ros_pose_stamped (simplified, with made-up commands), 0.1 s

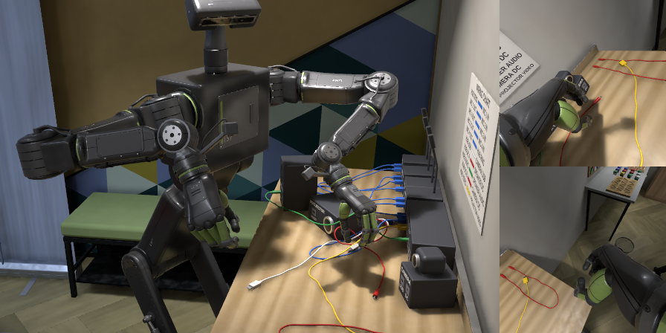R 424 -391 289, 28 46 -84, 60 -77 -22, 8, tips 18 31 106, 18 64 108, 6 44 74, -10 40 66, -21 39 60. L 449 36 121, 12 -14 -98, -99 7 -13, 28, tips 15 -25 125, 23 -68 126, 7 -69 125, -10 -40 66, -22 -39 60. Base. Camera 1054 -1130 794, -59 73 -35, 78 63 0
right_pose: {position: {x: 0.4241, y: -0.3909, z: 0.2892}, orientation: {x: -0.916, y: -0.283, z: -0.213, w: 0.187}}
right_gripper: {position: 0.0080}
right_thumb: {thumb_x: 0.0178, thumb_y: 0.0306, thumb_z: 0.1063}
right_index: {index_x: 0.0176, index_y: 0.0637, index_z: 0.1081}
right_middle: {middle_x: 0.0063, middle_y: 0.0435, middle_z: 0.0740}
right_ring: {ring_x: -0.0100, ring_y: 0.0401, ring_z: 0.0657}
right_little: {little_x: -0.0214, little_y: 0.0395, little_z: 0.0595}
left_pose: {position: {x: 0.4488, y: 0.0357, z: 0.1209}, orientation: {x: 0.676, y: -0.731, z: 0.094, w: 0.005}}
left_gripper: {position: 0.0284}
left_thumb: {thumb_x: 0.0152, thumb_y: -0.0251, thumb_z: 0.1245}
left_index: {index_x: 0.0234, index_y: -0.0683, index_z: 0.1256}
left_middle: {middle_x: 0.0066, middle_y: -0.0687, middle_z: 0.1253}
left_ring: {ring_x: -0.0096, ring_y: -0.0403, ring_z: 0.0660}
left_little: {little_x: -0.0216, little_y: -0.0392, little_z: 0.0600}
base: {forward: 0.0000, left: 0.0000, turn_left: 0.000}

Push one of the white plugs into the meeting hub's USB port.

right_pose: {position: {x: 0.4233, y: -0.3915, z: 0.2892}, orientation: {x: -0.916, y: -0.283, z: -0.213, w: 0.187}}
right_gripper: {position: 0.0078}
right_thumb: {thumb_x: 0.0177, thumb_y: 0.0308, thumb_z: 0.1063}
right_index: {index_x: 0.0175, index_y: 0.0634, index_z: 0.1081}
right_middle: {middle_x: 0.0062, middle_y: 0.0437, middle_z: 0.0743}
right_ring: {ring_x: -0.0102, ring_y: 0.0398, ring_z: 0.0659}
right_little: {little_x: -0.0207, little_y: 0.0395, little_z: 0.0588}
left_pose: {position: {x: 0.4482, y: 0.0349, z: 0.1212}, orientation: {x: 0.676, y: -0.731, z: 0.093, w: 0.004}}
left_gripper: {position: 0.0286}
left_thumb: {thumb_x: 0.0153, thumb_y: -0.0249, thumb_z: 0.1245}
left_index: {index_x: 0.0234, index_y: -0.0685, index_z: 0.1256}
left_middle: {middle_x: 0.0066, middle_y: -0.0688, middle_z: 0.1254}
left_ring: {ring_x: -0.0095, ring_y: -0.0402, ring_z: 0.0659}
left_little: {little_x: -0.0214, little_y: -0.0384, little_z: 0.0595}
base: {forward: -0.0227, left: 0.0366, turn_left: 0.101}
